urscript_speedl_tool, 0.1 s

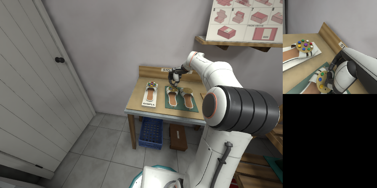R 259 454 668, 0 100 -1, -21 1 98, 0, tips 24 51 155, 26 77 157, 9 63 92, -15 60 82, -31 58 74. Base. Camera 1364, 0 64 77, 100 0 0

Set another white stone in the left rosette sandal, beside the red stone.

speedl(in_tool([0.001, 0.001, 0.006, 0.00, 0.00, 0.00]), a=5)
rq_move(255)
set_thumb([0.000, 0.000, 0.000])
set_index([0.000, 0.000, 0.000])
set_middle([0.000, 0.000, 0.000])
set_ring([0.000, 0.000, 0.000])
set_little([0.000, 0.000, 0.000])
set_base([0.000, 0.000, 0.00])
